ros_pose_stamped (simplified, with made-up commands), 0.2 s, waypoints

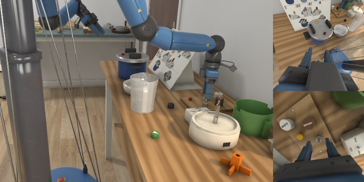R 496 -450 71, 0 0 -100, -78 -62 0, 47. L 469 272 237, 28 -69 -67, -93 -37 -1, 42. Base. Camera -483 -931 488, 68 63 -37, 69 -72 5
right_pose: {position: {x: 0.4965, y: -0.4500, z: 0.0712}, orientation: {x: 0.901, y: -0.433, z: 0.001, w: 0.000}}
right_gripper: {position: 0.0469}
left_pose: {position: {x: 0.4687, y: 0.2721, z: 0.2371}, orientation: {x: 0.756, y: -0.513, z: 0.338, w: 0.226}}
left_gripper: {position: 0.0421}
base: {forward: 0.0000, left: 0.0000, turn_left: 0.000}

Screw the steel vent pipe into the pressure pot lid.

right_pose: {position: {x: 0.4957, y: -0.4502, z: 0.0489}, orientation: {x: 0.901, y: -0.433, z: 0.005, w: 0.003}}
left_pose: {position: {x: 0.4689, y: 0.2725, z: 0.2374}, orientation: {x: 0.757, y: -0.512, z: 0.338, w: 0.225}}
base: {forward: 0.0001, left: 0.0006, turn_left: 0.000}
